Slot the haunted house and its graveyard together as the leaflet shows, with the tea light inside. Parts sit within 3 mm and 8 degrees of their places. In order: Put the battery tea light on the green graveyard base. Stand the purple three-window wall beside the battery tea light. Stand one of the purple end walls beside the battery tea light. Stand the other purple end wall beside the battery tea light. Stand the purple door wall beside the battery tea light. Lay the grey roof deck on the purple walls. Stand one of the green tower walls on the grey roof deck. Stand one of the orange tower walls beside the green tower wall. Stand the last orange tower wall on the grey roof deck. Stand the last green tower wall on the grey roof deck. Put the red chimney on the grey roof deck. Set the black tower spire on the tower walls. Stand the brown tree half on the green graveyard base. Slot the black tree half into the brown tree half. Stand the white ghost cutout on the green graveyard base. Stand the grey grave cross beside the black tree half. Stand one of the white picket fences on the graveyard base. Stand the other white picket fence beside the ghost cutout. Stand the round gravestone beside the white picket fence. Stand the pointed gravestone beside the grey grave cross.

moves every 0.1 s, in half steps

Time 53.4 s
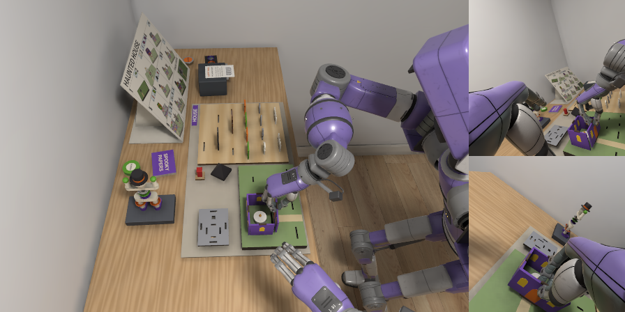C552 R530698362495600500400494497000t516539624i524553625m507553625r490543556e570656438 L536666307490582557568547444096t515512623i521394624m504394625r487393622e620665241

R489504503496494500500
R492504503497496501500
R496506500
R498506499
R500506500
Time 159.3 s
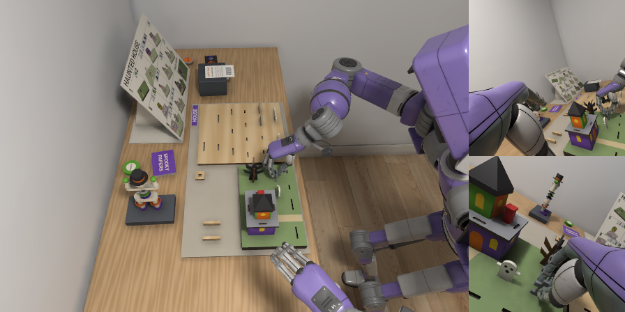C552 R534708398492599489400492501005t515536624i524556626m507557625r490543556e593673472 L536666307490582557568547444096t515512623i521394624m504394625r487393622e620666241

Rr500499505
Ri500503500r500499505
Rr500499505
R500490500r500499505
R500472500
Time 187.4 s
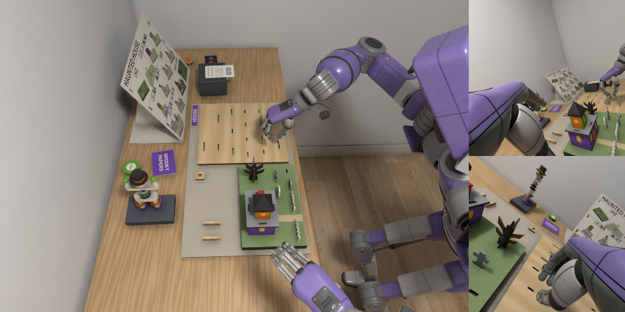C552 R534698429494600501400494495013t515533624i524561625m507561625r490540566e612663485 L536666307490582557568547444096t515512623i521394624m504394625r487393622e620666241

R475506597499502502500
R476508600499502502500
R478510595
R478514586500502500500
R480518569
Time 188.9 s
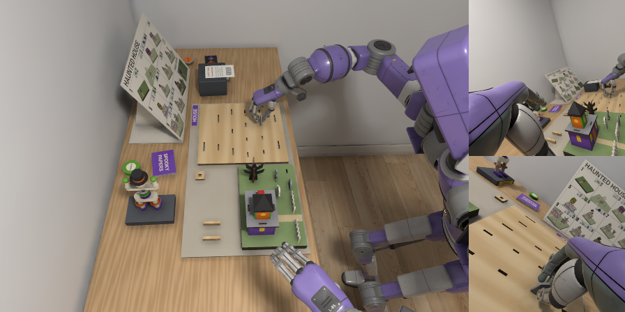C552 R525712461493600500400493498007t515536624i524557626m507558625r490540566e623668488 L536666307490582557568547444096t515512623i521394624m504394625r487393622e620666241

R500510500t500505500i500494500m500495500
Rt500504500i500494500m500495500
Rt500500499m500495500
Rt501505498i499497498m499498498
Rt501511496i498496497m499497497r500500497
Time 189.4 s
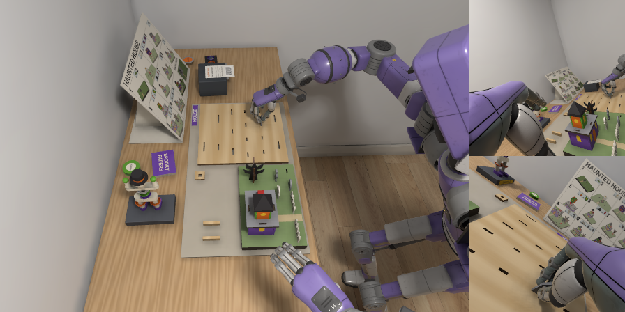C552 R525713461493600500400493498001t515537624i524552626m506554625r490540566e623668488 L536666307490582557568547444096t515512623i521394624m504394625r487393622e620666241

Rt502516494i498496497m499497497
Rt502514495i498495498m500496498r500500497
Rt502512496i498494498m500495498r500500497
Ri499493498
Rr500500497
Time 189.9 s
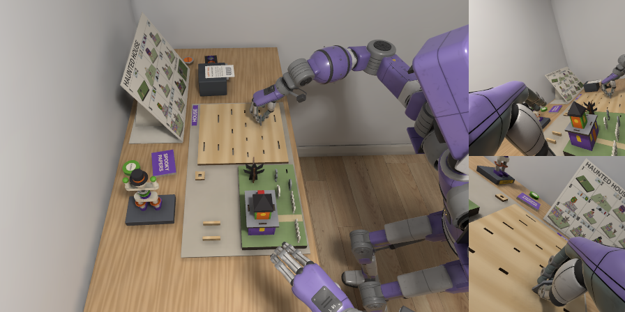C552 R525713461493600500400493498000t515540624i524554626m506555625r490540561e623668488 L536666307490582557568547444096t515512623i521394624m504394625r487393622e620666241

hold
R501498498m499494497r500501497
R503480495
R505462487e497482501
R513456457r500501498e495486497
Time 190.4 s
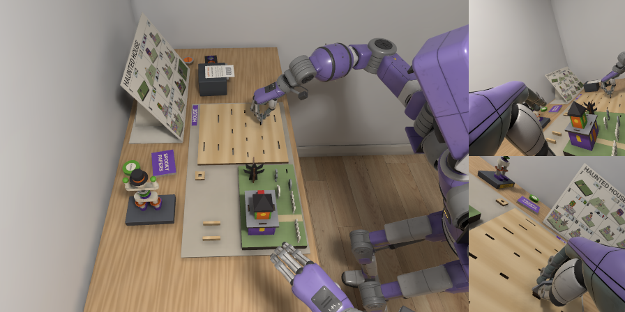C552 R526708459493600500400493498000t515539624i524553626m506554625r490541558e623666488 L536666307490582557568547444096t515512623i521394624m504394625r487393622e620666241

R523462424e487488498
R531474404
R533482400
R533488396
R532494395
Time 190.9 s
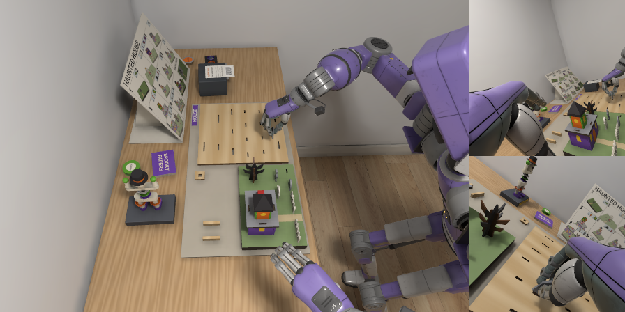C552 R534702433493600500400493498000t515539624i524553626m506554625r490542556e618664487 L536666307490582557568547444096t515512623i521394624m504394625r487393622e619666241

R533498396
R533502396
R531508404
R526514414e440494464
R519520438
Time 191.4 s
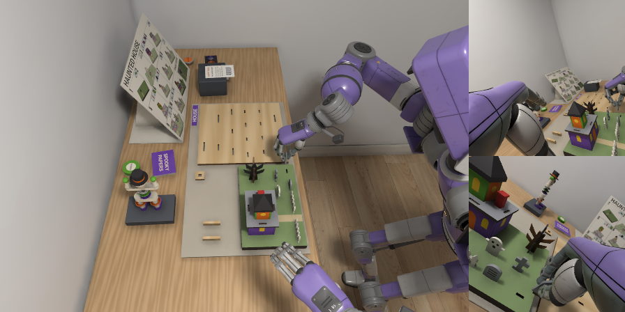C552 R542704408493600500400493498000t515539624i524553626m506554625r490542556e602664479 L536666307490582557568547444096t515512623i521394624m504394625r487393622e619666241

R513520462
R507514481
hold
R501500498
R500500500
hold
R500504500499504502500t501511496i498493497m500495498r500501500
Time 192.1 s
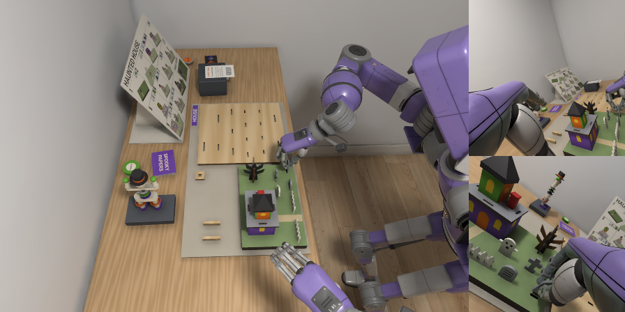C552 R543706404493600500400493498000t515539624i524553626m506554625r490542556e598664476 L536666307490582557568547444096t515512623i521394624m504394625r487393622e620666241

R503506499499506506500
R503508499500504504500
R502508501
R500506500500502500500
R500506500
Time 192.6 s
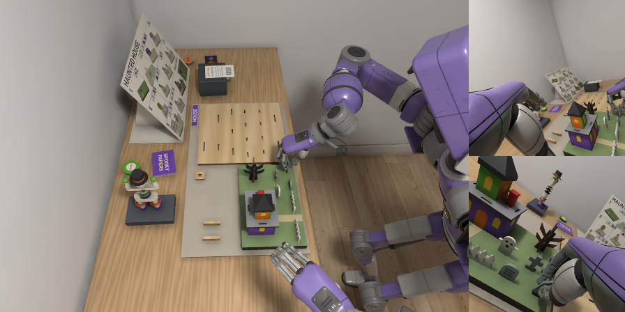C552 R544708404491600500400491501000t514539624i524553625m506555625r490543556e598666476 L536666307490582557568547444096t515512623i521394624m504394625r487393622e620666241

R500506500
R500506500
R500508500
R500512500
hold
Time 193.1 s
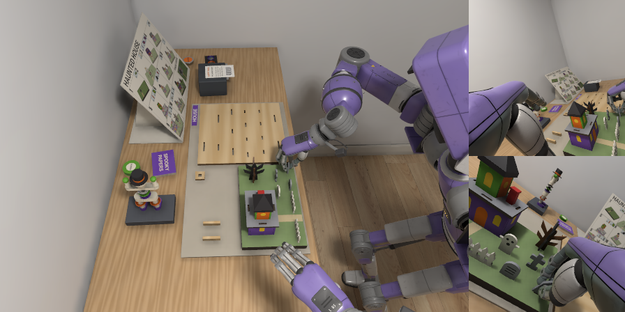C552 R544710404491600500400491502000t514539624i524553625m506555625r490543556e598667476 L536666307490582557568547444096t515512623i521394624m504394625r487393622e620666241

hold
hold
Rt501507497i499496498m500496498
Rt500502500i500499500m500499500
Rt500499500i500501500m500501500
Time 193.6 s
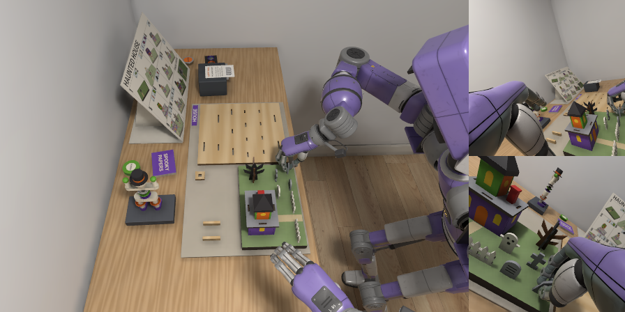C552 R544710404491600500400491502000t514539624i524553625m506555625r490543556e598667476 L536666307490582557568547444096t515512623i521394624m504394625r487393622e620666241

Rt500499500i500501500m500502500
Rt500498500i500502500m500502500
Rt500498500i500503500m500503500
Rt500496500i500504500m500504500
Rt501497500i500505500r500498504
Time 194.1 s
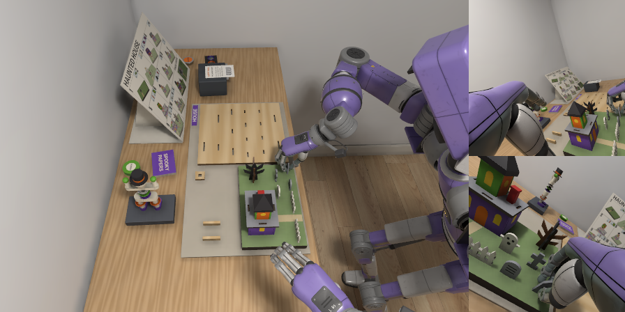C552 R544710404491600500400491502008t514535624i524557625m506559625r490543556e598667476 L536666307490582557568547444096t515512623i521394624m504394625r487393622e620666241

Rr500497506
Rr500497507
R500494500r500499506
R500476500t500499500i499500500
R504456502
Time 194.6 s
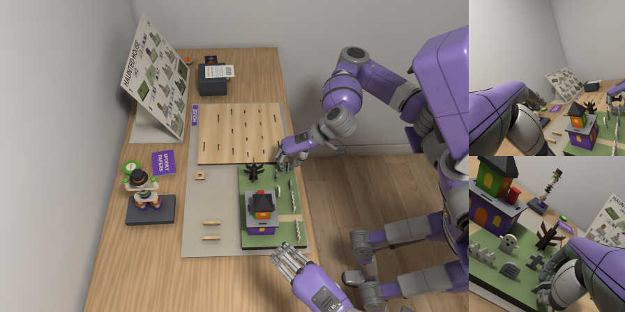C552 R544708404491600500400491502012t515533624i524561625m506560625r490540565e598666476 L536666307490582557568547444096t515512623i521394624m504394625r487393622e620666241

R510432507
R518420514t500496500i500504500m500504500r500500501e517460511
R525422517t500490500i500510500m500510500e522460514
R528432519t500486500i500515500m500515500e526466511
R525450517t500485500i500515500m500515500
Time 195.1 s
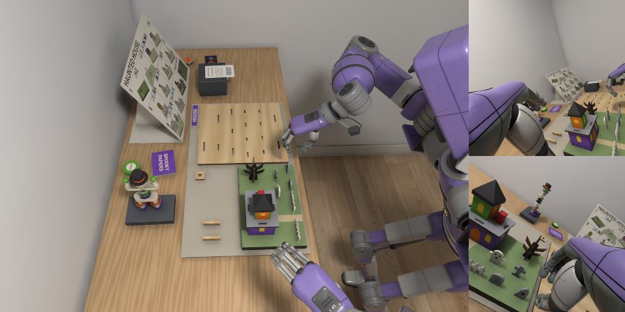C552 R549689408490600500400490502031t515524624i523570625m506570625r490540566e602657479 L536666307490582557568547444096t515512623i521394624m504394625r487393622e620665241

R518468514
R508484506m500504500
hold
R500500500
hold
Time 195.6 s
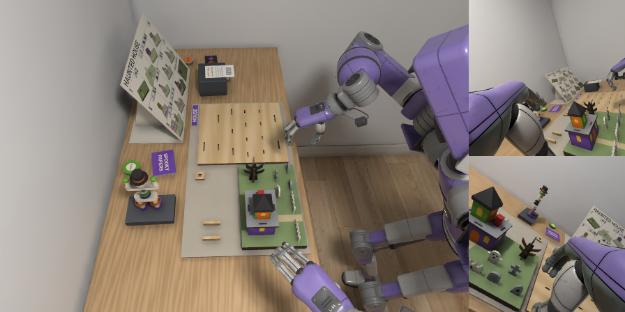C552 R551685410491600500400491501051t515514624i523580625m506579625r490540566e604656480 L536666307490582557568547444096t515512623i521394624m504394625r487393622e620665241

R500500500
hold
hold
hold
hold
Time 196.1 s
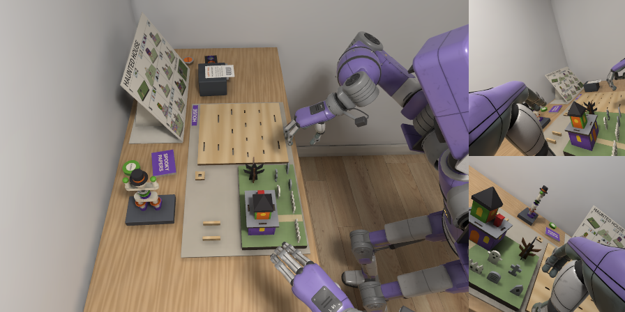C552 R551685410491600500400491502051t515514624i523580625m506579625r490540566e604656480 L536666307490582557568547444096t515512623i521394624m504394625r487393622e620665241

done
